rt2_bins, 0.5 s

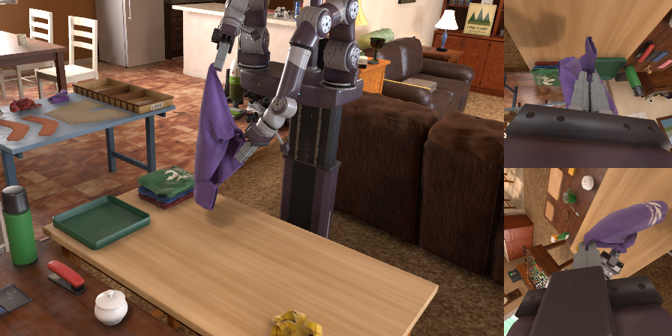R 454 -35 1390, 61 18 -77, -58 -57 -59, 3. L 448 65 1107, 26 -50 -82, 96 4 28, 7. Base. Camera 1603 943 1711, -74 -53 -40, -60 80 5

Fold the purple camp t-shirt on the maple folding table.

0 128 119 126 83 122 180 245 129 143 147 138 117 134 244 128 128 128
